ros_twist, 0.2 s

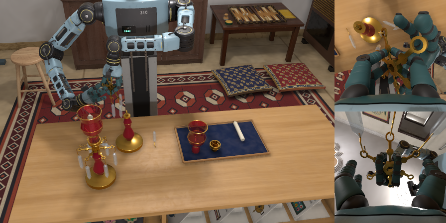R 397 -149 265, 14 86 50, -94 27 -20, 112, tips 19 -75 125, 19 75 126, -19 75 126, -19 -75 126. L 408 -135 252, 16 -14 -98, -23 -97 10, 0, tips 19 6 128, 19 -4 128, -19 -4 128, -19 6 129. Base. Camera 1660 -7 1118, -78 8 -62, 10 100 1

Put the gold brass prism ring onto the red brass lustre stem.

right_twist: {linear: {x: 0.007, y: 0.040, z: 0.024}, angular: {x: 0.00, y: 0.00, z: 0.00}}
right_gripper: {position: 0.112}
right_thumb: {thumb_x: 0.000, thumb_y: 0.000, thumb_z: 0.000}
right_index: {index_x: 0.000, index_y: 0.000, index_z: 0.000}
right_middle: {middle_x: 0.000, middle_y: 0.000, middle_z: 0.000}
right_ring: {ring_x: 0.000, ring_y: 0.000, ring_z: 0.000}
left_twist: {linear: {x: 0.000, y: 0.000, z: 0.000}, angular: {x: 0.00, y: 0.00, z: 0.00}}
left_gripper: {position: 0.000}
left_thumb: {thumb_x: 0.000, thumb_y: 0.000, thumb_z: 0.000}
left_index: {index_x: 0.000, index_y: 0.000, index_z: 0.000}
left_middle: {middle_x: 0.000, middle_y: 0.000, middle_z: 0.000}
left_ring: {ring_x: 0.000, ring_y: 0.000, ring_z: 0.000}
cmd_vel: {linear: {x: 0.000, y: 0.000}, angular: {z: 0.00}}
